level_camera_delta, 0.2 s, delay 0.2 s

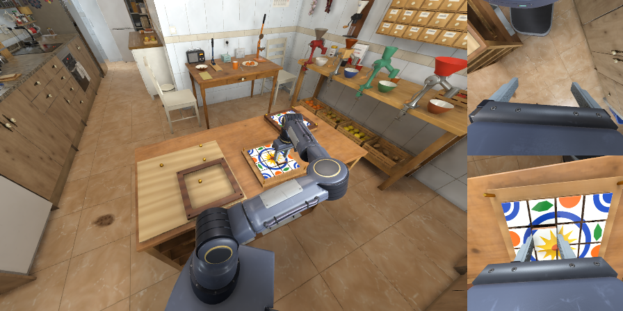R 247 607 553, 0 100 0, -93 0 -37, 48. L -462 343 -175, 0 100 0, -20 0 -98, 110. Base. Head -79 47. Camera 666, 0 73 68, 100 0 0

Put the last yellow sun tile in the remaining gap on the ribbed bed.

R500513500500500500515 B500500500
